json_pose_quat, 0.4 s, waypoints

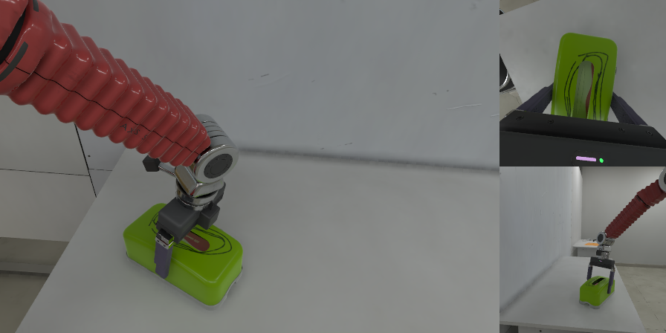R 359 465 52, -18 10 -98, 47 88 1, 116. Camera 464 55 585, 2 79 -61, 100 3 8
{"arm": {"position": [0.359, 0.465, 0.052], "rotation": [0.101, -0.243, -0.964, -0.028], "gripper": 0.116}}

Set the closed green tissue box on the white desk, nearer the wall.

{"arm": {"position": [0.351, 0.508, 0.085], "rotation": [0.100, -0.263, -0.959, -0.031], "gripper": 0.114}}
